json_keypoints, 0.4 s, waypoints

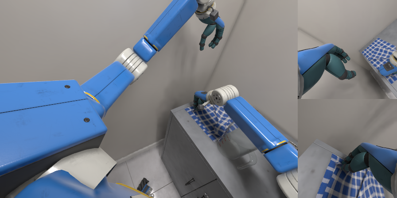R 632 90 935, -1 -2 -100, 69 72 -2, 0, tips 15 36 126, 22 50 125, 4 51 126. L 706 155 1235, -2 1 -100, -88 48 2, 42, tips 15 -18 124, 21 -75 125, 4 -75 125. Base. Head 35 49. Camera 119 47 1509, 54 38 -75, 58 -82 0
{"right": {"points": [633.6, 91.5, 1054.9, 625.2, 82.5, 935.1, 639.0, 96.9, 934.7], "thumb": [14.8, 35.7, 125.7], "index": [22.4, 49.8, 125.5], "middle": [4.4, 51.2, 125.7]}, "left": {"points": [708.5, 153.9, 1354.7, 678.6, 169.7, 1235.5, 733.2, 139.9, 1234.0], "thumb": [15.1, -17.9, 124.3], "index": [21.2, -75.3, 125.4], "middle": [3.9, -75.0, 125.1]}, "base": [0.0, 0.0, 0.000], "head": [0.617, 0.850]}

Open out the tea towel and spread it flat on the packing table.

{"right": {"points": [642.3, 73.3, 1085.8, 633.8, 64.2, 966.0, 647.7, 78.6, 965.6], "thumb": [17.4, 60.9, 116.5], "index": [19.2, 36.6, 120.2], "middle": [4.8, 44.0, 121.8]}, "left": {"points": [707.5, 153.4, 1355.4, 677.4, 169.5, 1236.1, 732.6, 139.5, 1234.7], "thumb": [15.1, -17.4, 124.3], "index": [21.2, -76.3, 125.2], "middle": [4.3, -74.2, 125.1]}, "base": [0.1, -0.1, 0.000]}
